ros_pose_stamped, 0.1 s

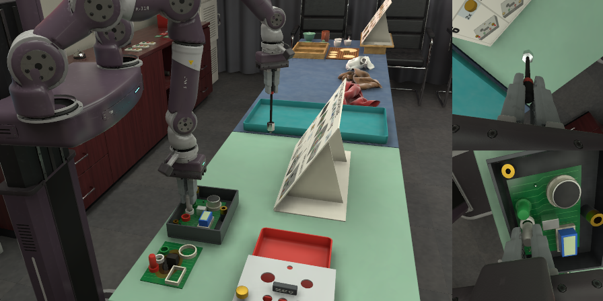R 303 -45 865, 1 0 -100, 99 -11 1, 14. L 496 358 1037, 0 0 -100, -89 -45 0, 13. Base. Camera 558 -917 1451, -15 88 -45, 99 15 -3
right_pose: {position: {x: 0.3032, y: -0.0451, z: 0.8651}, orientation: {x: 0.744, y: 0.668, z: 0.004, w: 0.001}}
right_gripper: {position: 0.0141}
left_pose: {position: {x: 0.4963, y: 0.3583, z: 1.0373}, orientation: {x: 0.852, y: -0.524, z: 0.001, w: 0.001}}
left_gripper: {position: 0.0135}
base: {forward: 0.0000, left: 0.0000, turn_left: 0.000}

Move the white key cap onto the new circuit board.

right_pose: {position: {x: 0.3032, y: -0.0447, z: 0.8595}, orientation: {x: 0.744, y: 0.668, z: 0.004, w: 0.001}}
right_gripper: {position: 0.0001}
left_pose: {position: {x: 0.4961, y: 0.3582, z: 1.0377}, orientation: {x: 0.851, y: -0.525, z: 0.001, w: 0.000}}
left_gripper: {position: 0.0000}
base: {forward: 0.0001, left: -0.0001, turn_left: 0.000}
